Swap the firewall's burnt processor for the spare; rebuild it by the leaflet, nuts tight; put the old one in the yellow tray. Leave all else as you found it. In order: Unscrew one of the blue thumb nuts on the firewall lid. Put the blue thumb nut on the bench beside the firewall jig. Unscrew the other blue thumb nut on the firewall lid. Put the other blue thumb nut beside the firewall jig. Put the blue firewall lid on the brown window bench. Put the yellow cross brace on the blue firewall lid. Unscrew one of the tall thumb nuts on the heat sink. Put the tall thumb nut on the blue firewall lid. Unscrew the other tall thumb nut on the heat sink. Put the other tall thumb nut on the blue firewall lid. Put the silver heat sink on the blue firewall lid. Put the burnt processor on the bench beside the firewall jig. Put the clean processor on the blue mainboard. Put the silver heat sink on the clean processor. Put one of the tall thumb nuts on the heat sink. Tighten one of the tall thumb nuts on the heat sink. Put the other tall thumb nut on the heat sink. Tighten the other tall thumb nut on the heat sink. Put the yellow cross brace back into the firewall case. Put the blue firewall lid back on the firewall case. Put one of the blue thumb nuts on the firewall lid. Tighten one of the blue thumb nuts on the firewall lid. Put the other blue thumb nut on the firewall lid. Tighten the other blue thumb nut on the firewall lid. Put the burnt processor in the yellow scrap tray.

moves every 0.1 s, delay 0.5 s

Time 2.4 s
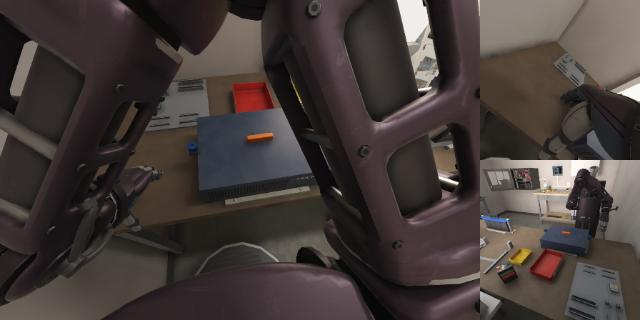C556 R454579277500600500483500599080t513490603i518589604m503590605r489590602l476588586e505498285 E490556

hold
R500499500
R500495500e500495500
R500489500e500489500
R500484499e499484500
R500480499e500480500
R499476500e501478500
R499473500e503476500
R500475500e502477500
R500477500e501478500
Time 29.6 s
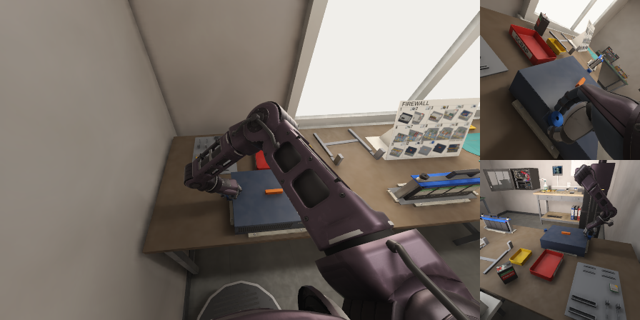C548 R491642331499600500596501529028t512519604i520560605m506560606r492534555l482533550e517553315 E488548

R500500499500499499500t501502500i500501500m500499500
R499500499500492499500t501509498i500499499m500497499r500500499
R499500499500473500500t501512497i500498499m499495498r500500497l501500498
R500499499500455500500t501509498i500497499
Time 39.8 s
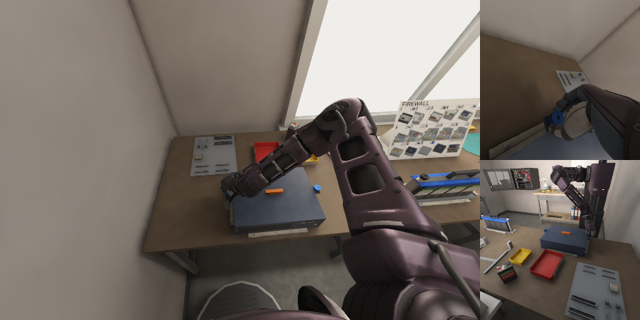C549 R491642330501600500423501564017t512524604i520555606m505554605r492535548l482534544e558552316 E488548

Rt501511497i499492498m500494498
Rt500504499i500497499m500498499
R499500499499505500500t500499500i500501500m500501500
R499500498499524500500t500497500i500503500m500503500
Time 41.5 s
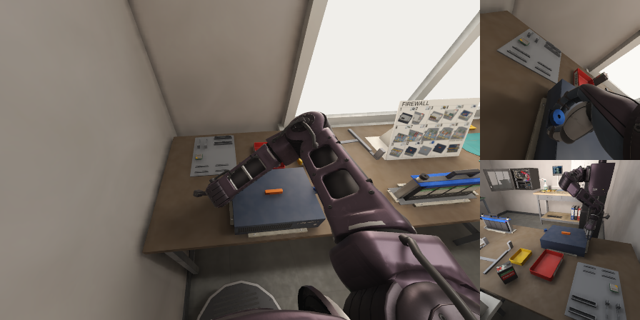C548 R491643330499600499543501590028t512519604i521560606m505560605r492534552l482533547e530556318 E488548

Rr500499501
hold
Rt500505500i500497500m500495500
R499500499500499500500
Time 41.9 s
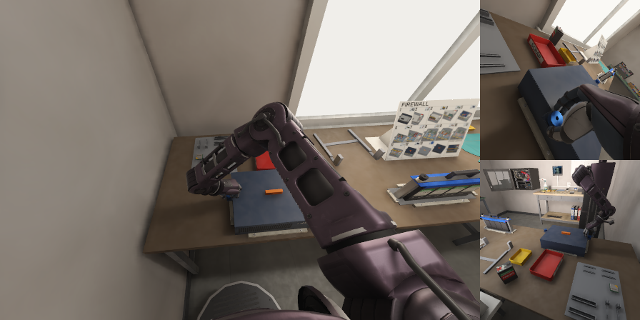C548 R491643330499600500594501534028t513519604i520560606m505560605r492534554l482533549e518554315 E488548

Rt500505500i500497500m500495500
Rt500499500i500497500m500495500
Ri500497501m501500500
R500500500500499500500t500503499i500501500m500499499
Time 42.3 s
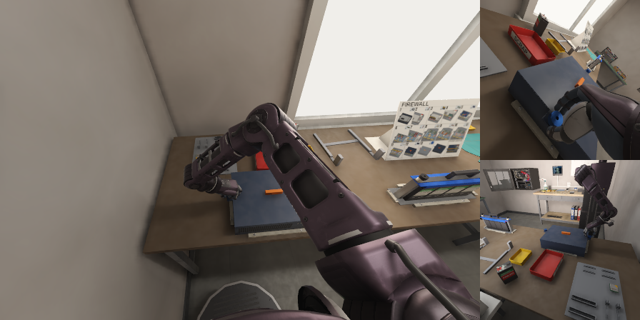C548 R491643330500600500596500529028t513519604i520559605m505560605r492534555l482533550e516554315 E488548

R500500499500495500500t501509498i500499499m500497498r500500499
R500499499500477500500t501514496i500496498m500494498r500500498l500500498
R500499500500457500500t501516496i499494499m500493498r500500497
R500499500500446500500l501500498e514484503
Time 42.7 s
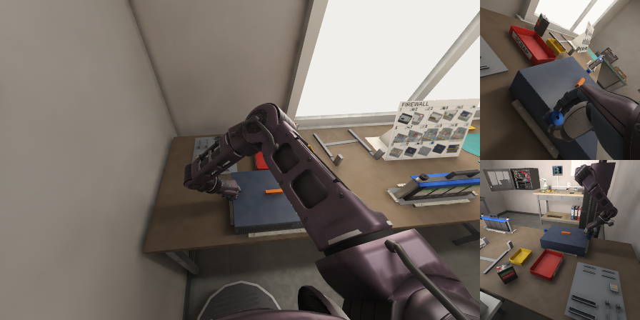C548 R491643330500600500596500530021t512521605i520556605m505554606r492534555l482533550e517554315 E488548

R500499499500445500500i499495499r500500498l501501498e534497508
R500499499499444500500r500500498e552511510
R500500500500444501500i499494498r500500498l500500498e554511507
R499500499500444501500e558509503
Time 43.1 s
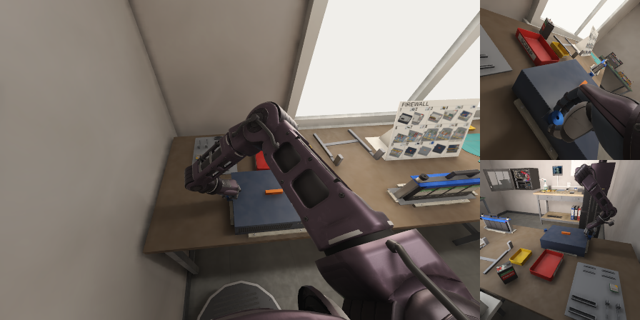C548 R492643330500600500586500550019t513523604i520555605m505554605r492534554l482533549e518551316 E488548

R499499499500445500500r500500498l500500498e562514498
R499500499500445500500
R499500499500445501500
R499500499500444500500t499513496i500493498m500493497r499501499l500501499
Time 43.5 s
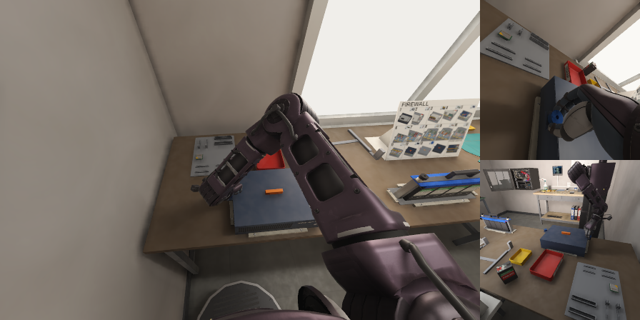C548 R491642330501600499523501597018t513524604i519555605m505553605r492534551l483534546e535551319 E488548

R499500498500448500500
R499499498499466501500e514502497
R499499498499487501500r500501499l500501499e524521495
hold
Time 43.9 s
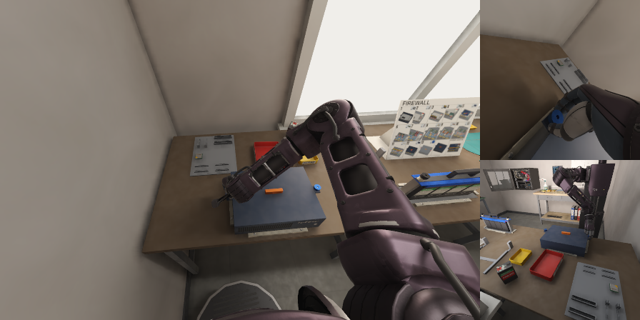C548 R491641330501600500446501584018t513524604i519556605m505554605r492533549l482534544e555551317 E488548

hold
hold
Rt500510498i499495499m500494498r500501500
R499499498500504500500t500503499i500499499m500498499
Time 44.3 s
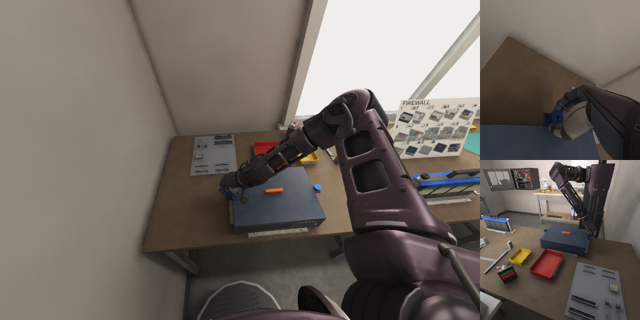C549 R491642330500600500408500539018t512524604i520555605m505554605r491534548l482535544e561553315 E488548

R499500498500523500500t500499500i500501500m500501500r500499500
R499500498500544499500t500497500i500504500m500503500r500499500e513538493
R500499499500555500500t501498500m500504500
R499499500501556500500e483532500
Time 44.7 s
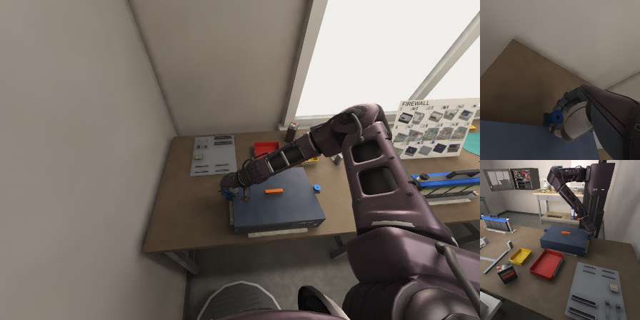C548 R491642330500600500408500539018t512524604i520555605m505554605r492535547l482535543e562554315 E488548

R499499499501554500500e470520505
R498500499500551500500t501499500m500501500r500500502l500499501e455499511
R497500498500552500500t501499500r500499505l501497503e431466516
R499499500501555499500r500500504l500499503e418450512
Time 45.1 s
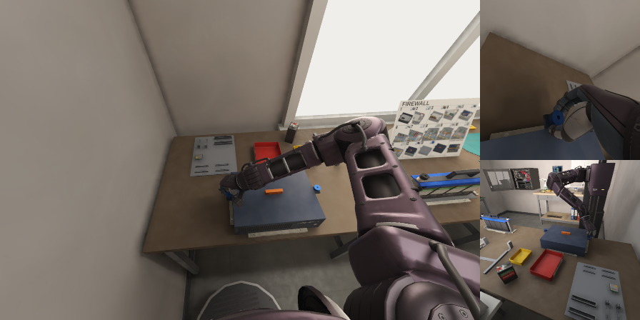C548 R491642330500600499431501572024t512522604i520558605m506558605r492535547l482535543e565566313 E488548

R501497502502558498500t500499500r500500502l500499502e423456502
R501496501502558498500r500500502l500500501e440475495
R501497500501557498500r500499502l500500501
R500498500501556499500r500499502l500500501
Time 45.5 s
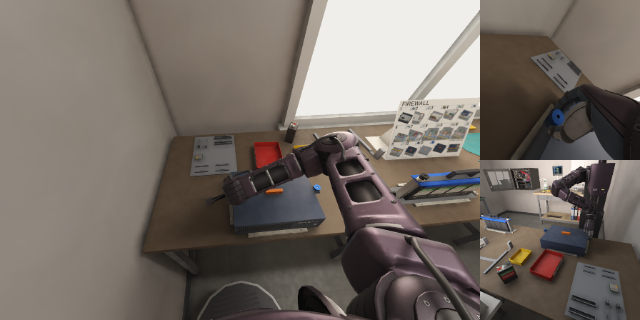C548 R491643330499600498499502600026t512520604i520559605m506559605r492534549l482535544e547565317 E488548

R499499499500541500500r500500502l500500501
R498498499500518500500l500500501
Rl500500501
Rr500500501l501500503
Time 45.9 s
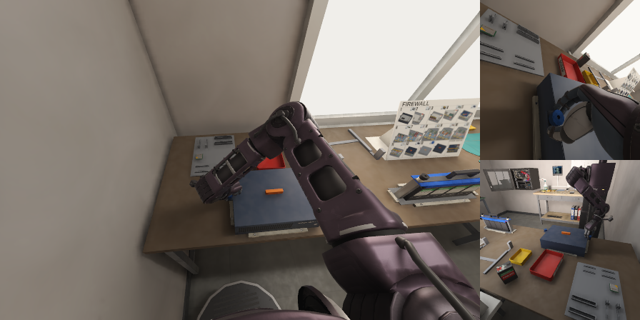C548 R492643330500600500572501570028t512519604i520560605m506560605r492534553l482533546e523554317 E488548

Rt500502500i500499500m500498500
R500500499t500505500i500496500m500495500e496497498
Re496498499
Rt500499500i500496500m500495500
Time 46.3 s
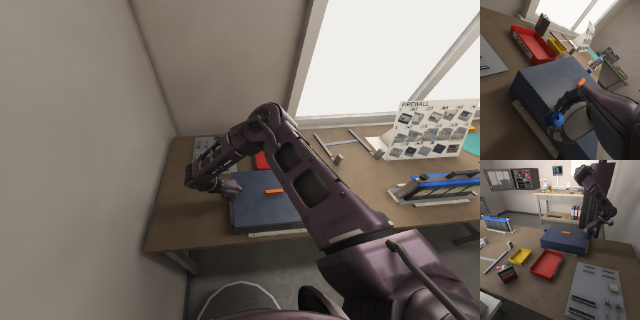C548 R491643330499600500596501529028t512519604i520560605m506560605r492534555l482533548e517554315 E488548

R500499499500499499500t500499500i500496500m500495500
Rm499500500
R499500499500499500500i500496500m500501500
R499500499500484500500t501506499i499499500m500497499
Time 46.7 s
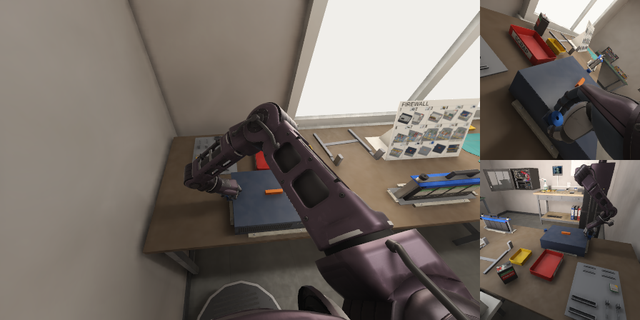C548 R491643330500600500596500529023t512521605i520557605m506557605r492534556l482533550e516553315 E488548

R500500499500462500500t501511498i499497499m500493498r500500498l500500498e511491503
R500499499500448500500t501513497i499495498
R500499499500444501500i499494498r500500497l500500498e526493506
R499500498500445501500t500513496i499494498m500494497l500500498e544507509
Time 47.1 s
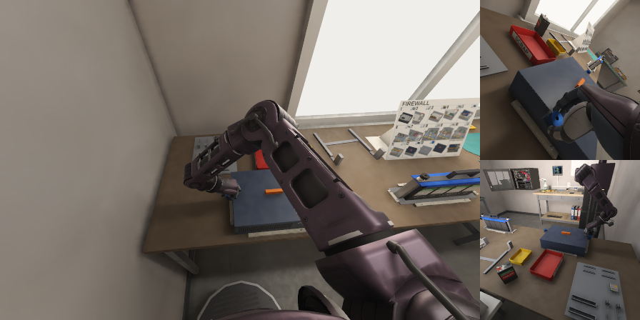C548 R491642330500600500595500530022t512520605i520554605m505554606r492534556l482533550e516552315 E488548

R499499499500445501500t500514496i499493498m500493497r500500498e555514508
R499499499500445500500t499513496r500500498l501500498e555511504
R499499498500444500500r500500498e559511500
R499499498500444501500r500500498l500500498
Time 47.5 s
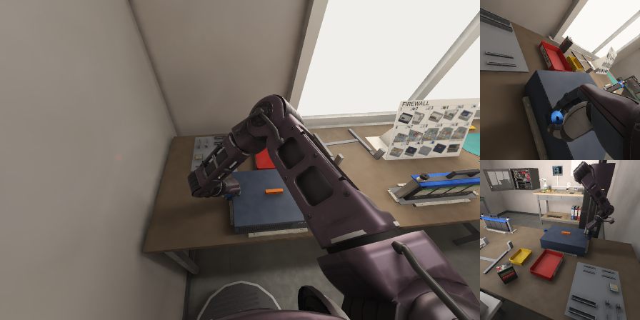C548 R491642331501600500565500576018t513522604i520554605m505553605r492533554l482533549e523549317 E488548

R500499498500444501500i499492498r500500498l500500498
R500500498500444500500e542504492
R500500498500444500500e537510492
R500499499500461501500m499491497r500501499l500501499
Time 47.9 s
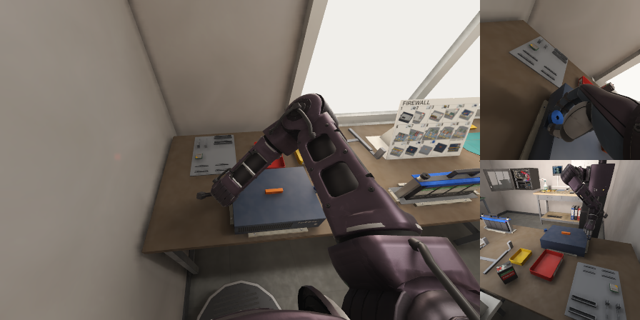C549 R491641330501600499490501599018t513523604i520555605m506553605r492533551l483533546e545553318 E488548

R500499499500482502500e502498500
hold
hold
Rt501510498m500492497r499501499
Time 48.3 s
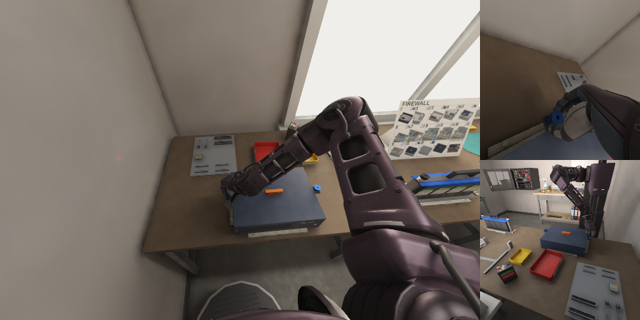C549 R491642330501600500421501561018t512524604i520555605m506554605r492533549l482533544e562554315 E488548

R499500499499505499500t500505499i500497499m500496499
R499500498499524499500t500499500i500501500m500501500r500499500
R500500498499544500500t500498500i500503500m500503500r501499501e514538493
R501500499500555500500t501497500i500505500m500504500
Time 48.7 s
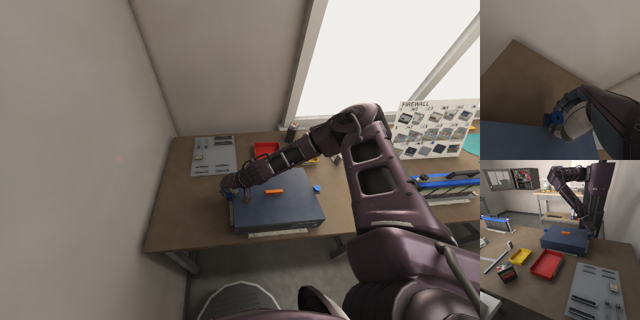C549 R491643330499600501407499538018t512524604i520555605m505554606r492534548l482534544e562554315 E488548

R500500501500558500500e483531501
R499500500500559500500t500499500e467520506
R498500499500558500500i500501500m500502500r500500501l500500501e446493513
R498500498500558499500t501500500m500502499r499500503l500500502e425464515
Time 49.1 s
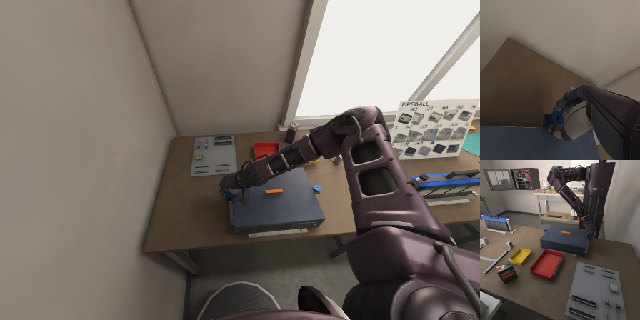C548 R491643330500600500417500556021t511522604i520555605m505555606r492534548l482534544e566562314 E488548

R500499501501558498500l500499503e418454508
R501498502501558498500e429464499
R501498501501559499500r500500502l500500502
R501498499501558499500t500499500m501500500l500500502
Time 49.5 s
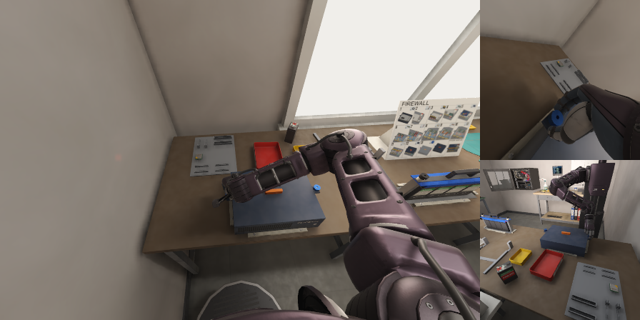C548 R491642330499600499484501599026t511520604i520559605m505558606r493534549l482534544e553568316 E488548

R500498499500554499500r500500502
R498499499500534500500r500500502
R498499499500513500500l500500501e490498497
Rr500500502
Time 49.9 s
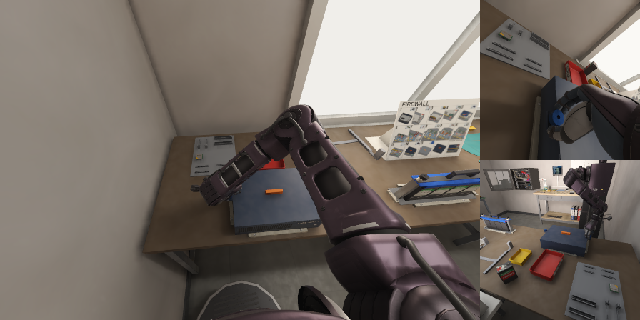C548 R492642331500600499560501580027t512520604i520560605m505560605r492534552l482533547e526554318 E488548

Rl500500501
Rt500504500i500495500m500495500l501499501
hold
Rt500504500i500495500m500495500
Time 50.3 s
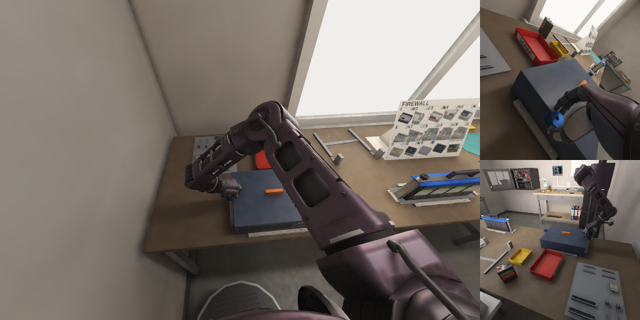C548 R491642330500600500595500530028t512519604i520560605m506560605r492534554l482534548e517553315 E488548

Rt500499500i500495500m500495500
Rm500495500
Rt501504499i499498499m500499499
R499500499501496500500t501512497i499497498m499498498r500500498l500500499
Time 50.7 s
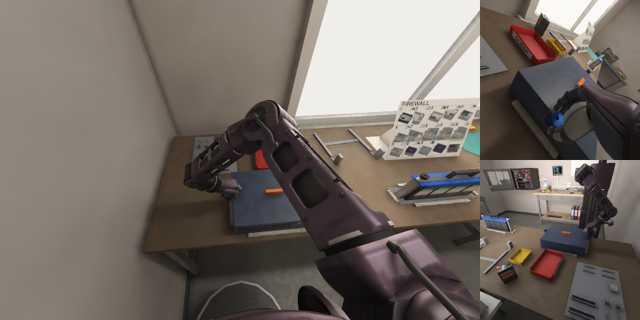C548 R491642330500600500595500530024t512521604i520557605m506557605r492534556l482533550e516552315 E488548

R499500499501477500500t502517496i499494498m499496498l500500498
R500499499500457500500m500495498r500500497e511489503
R500499499500446500500i499492498m500494498l501500498
R500499499500445500500r500500498l501500498e534498508
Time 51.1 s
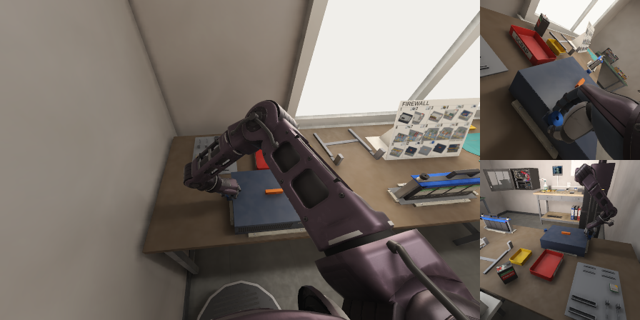C548 R491642331500600500595500530021t512520604i521554606m506553606r492534556l482533550e516552315 E488548

R500500499499445500500t501513496r500500498e552512510
R500500500500444500500t500513496r500500498l500500498e556513507
R500499499500444501500e555510502
R499499498500444501500r500500498l500500498e562513498
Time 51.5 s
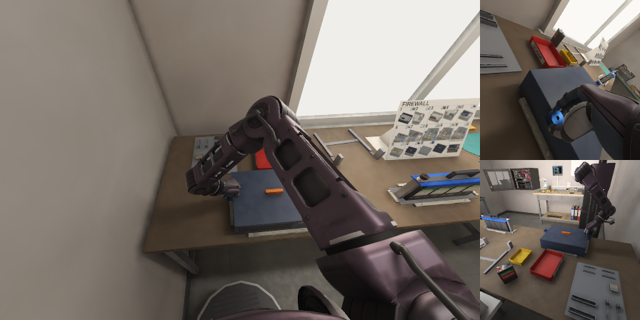C548 R492642331500600500575500566018t513523604i520555605m505554605r492533553l482533548e520549316 E488548

R499500499500445501500
R500500499500444500500
R500500498500444500500r500501498l500501499
R500500498500448500500e530508493
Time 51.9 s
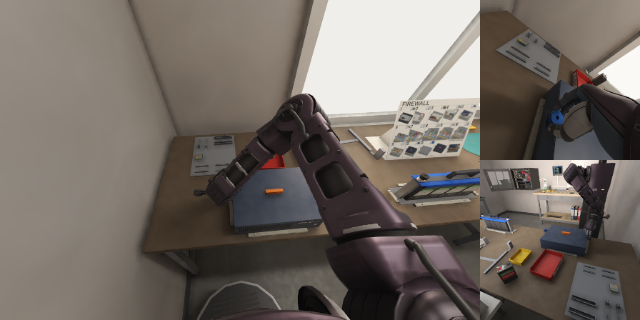C548 R491641330500600500503500600018t513523604i520554605m505553605r492533551l483533546e541551319 E488548

R500499499500467501500
R500499499500486502500
Rr499501499l500501500
hold
